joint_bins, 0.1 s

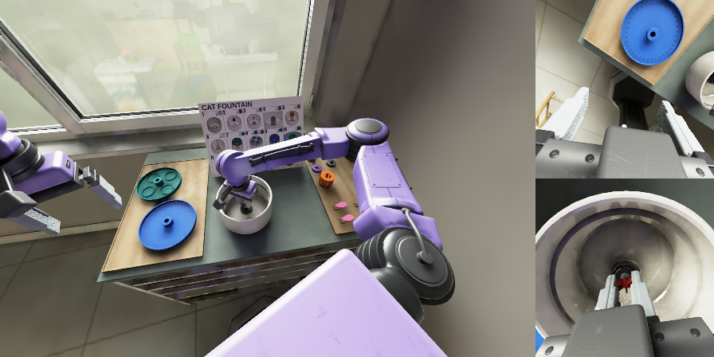R joints 95 47 78 116 -64 -102 157, 450 -160 64, 6 -9 -99, -83 -56 0, 20. L joints 151 35 48 103 -13 -101 78, 453 167 297, 0 0 -100, 0 -100 0, 94. Torso joints 726. Base. Head -32 50. Camera 115 -41 607, 54 -34 -77, -54 -84 0

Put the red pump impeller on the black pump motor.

128 128 127 128 127 129 128 0 128 128 128 128 128 128 128 255 128 128 128 128 128 128
